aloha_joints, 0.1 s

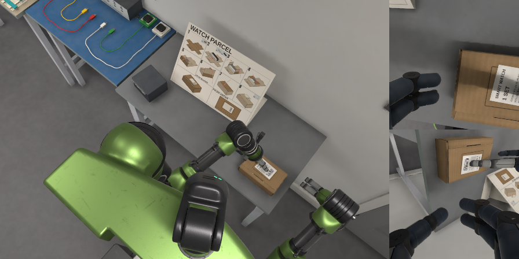R joints 4 -2 132 -3 -111 -90, 467 -168 180, 30 59 -75, -12 80 58, 15, tips 0 -16 145, 12 15 146, -12 15 147. L joints -15 -3 115 31 -92 109, 460 80 69, 17 9 -98, 2 -100 -9, 99, tips 0 92 136, 12 -23 131, -12 -25 131. Torso joints 617. Base. Camera -10 -25 1349, 30 25 -92, 65 -76 1
[-0.260, -0.051, 2.004, 0.540, -1.601, 1.900, 0.78, 0.000, 0.092, 0.136, 0.012, -0.023, 0.131, -0.012, -0.025, 0.131, 0.068, -0.041, 2.296, -0.050, -1.943, -1.569, 0.12, 0.000, -0.016, 0.145, 0.012, 0.015, 0.146, -0.012, 0.015, 0.147, 0.617, 0.000, 0.000, 0.000]

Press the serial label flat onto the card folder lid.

[-0.223, -0.062, 2.010, 0.539, -1.623, 1.867, 0.66, 0.000, 0.088, 0.139, 0.012, -0.023, 0.131, -0.012, -0.024, 0.131, 0.067, -0.040, 2.296, -0.051, -1.943, -1.569, 0.12, 0.000, -0.017, 0.145, 0.012, 0.015, 0.146, -0.012, 0.016, 0.147, 0.617, 0.000, 0.000, 0.000]
